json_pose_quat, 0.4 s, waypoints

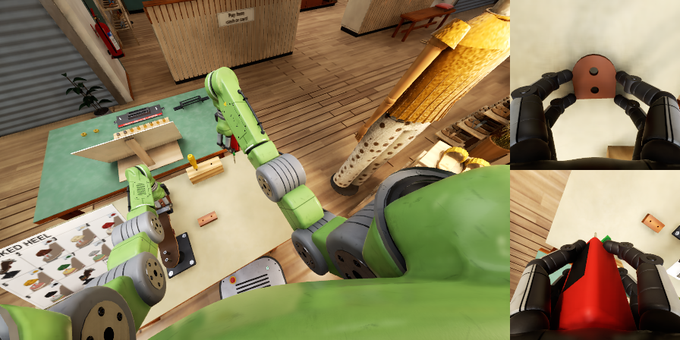R 572 -62 331, 0 0 -100, -68 73 0, 20, tips 20 -18 146, 18 18 145, -18 17 145, -18 -18 145. L 575 331 15, 0 0 -100, 98 19 0, 54, tips 18 34 146, 18 -37 146, -18 -35 146, -18 36 146. Base. Camera 102 -19 857, 52 -16 -84, -28 -96 0
{"right": {"position": [0.572, -0.062, 0.331], "rotation": [0.001, 0.368, -0.930, 0.000], "gripper": 0.020, "thumb": [0.020, -0.018, 0.146], "index": [0.018, 0.018, 0.145], "middle": [-0.018, 0.017, 0.145], "ring": [-0.018, -0.018, 0.145]}, "left": {"position": [0.575, 0.331, 0.015], "rotation": [0.001, -0.636, -0.772, 0.000], "gripper": 0.054, "thumb": [0.018, 0.034, 0.146], "index": [0.018, -0.037, 0.146], "middle": [-0.018, -0.035, 0.146], "ring": [-0.018, 0.036, 0.146]}, "base": [0.000, 0.000, 0.000]}

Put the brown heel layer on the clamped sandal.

{"right": {"position": [0.572, -0.062, 0.332], "gripper": 0.005, "thumb": [0.019, 0.004, 0.136], "index": [0.018, -0.015, 0.128], "middle": [-0.018, -0.015, 0.128], "ring": [-0.018, 0.014, 0.129]}, "left": {"position": [0.575, 0.331, 0.029], "rotation": [0.002, -0.637, -0.771, 0.001], "gripper": 0.040, "thumb": [0.018, 0.029, 0.146], "index": [0.018, -0.030, 0.146], "middle": [-0.018, -0.029, 0.145], "ring": [-0.018, 0.030, 0.146]}}
